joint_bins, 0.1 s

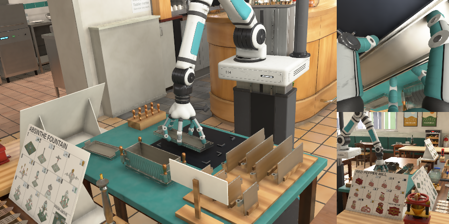R joints 8 33 122 -7 19 4, 510 -76 886, 10 -6 -99, 99 -9 10, 85, tips 0 -54 147, 90 -30 145, 28 40 146, -28 41 146, -96 -32 142. Torso joints 745. Base. Camera 1497 718 1497, -71 -61 -37, -62 78 -9

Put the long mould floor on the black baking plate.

123 130 125 127 129 133 114 128 128 128 128 128 128 129 128 128 128 128 128 129 128 129 128 128 128 128
